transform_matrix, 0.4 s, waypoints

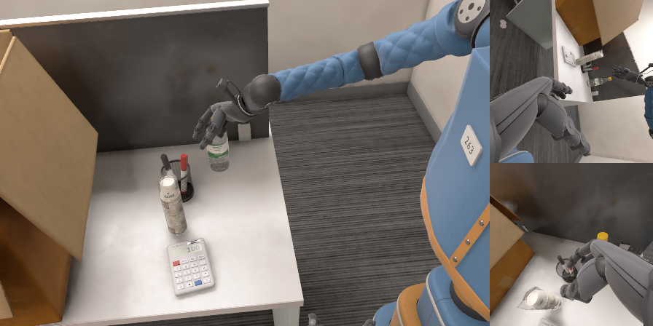R 597 -379 244, 64 34 -69, 18 -94 -29, 22, tips 17 20 123, 26 73 125, 6 44 75, -13 40 67. L 341 70 110, -36 -93 11, -82 37 43, 96, tips 17 13 122, 29 -106 123, 6 -107 125, -18 -107 121. Camera 530 502 1004, -3 -72 -70, -100 8 -5
right matrix: 0.746 0.184 0.640 0.597 -0.060 -0.939 0.340 -0.379 0.663 -0.292 -0.689 0.244; gripper: 0.022; thumb: 0.017 0.020 0.123; index: 0.026 0.073 0.125; middle: 0.006 0.044 0.075; ring: -0.013 0.040 0.067
left matrix: 0.442 -0.821 -0.360 0.341 -0.068 0.370 -0.927 0.070 0.894 0.434 0.108 0.110; gripper: 0.096; thumb: 0.017 0.013 0.122; index: 0.029 -0.106 0.123; middle: 0.006 -0.107 0.125; ring: -0.018 -0.107 0.121

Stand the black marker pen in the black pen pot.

done
